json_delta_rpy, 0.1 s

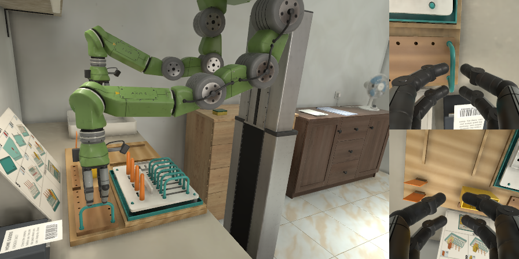R 520 -281 1052, 0 0 -100, -26 97 0, 21, tips 19 -18 147, 18 19 146, -18 18 147, -18 -19 146. L 593 181 896, 0 14 -99, 0 99 14, 14, tips 18 15 146, 18 -15 146, -18 -15 147, -18 15 146. Base. Camera 653 816 1274, -45 -85 -28, -89 45 7

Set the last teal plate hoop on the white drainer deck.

{"left": {"position": {"x": 0.2, "y": 0.1, "z": -4.4}, "rotation": {"roll": 0.0, "pitch": 0.1, "yaw": -0.2}, "grip": 0.10, "thumb": {"thumb_x": 0.0, "thumb_y": -1.4, "thumb_z": -0.1}, "index": {"index_x": 0.0, "index_y": 2.3, "index_z": -0.2}, "middle": {"middle_x": 0.0, "middle_y": 2.8, "middle_z": 0.8}, "ring": {"ring_x": 0.0, "ring_y": -1.6, "ring_z": -0.2}}}
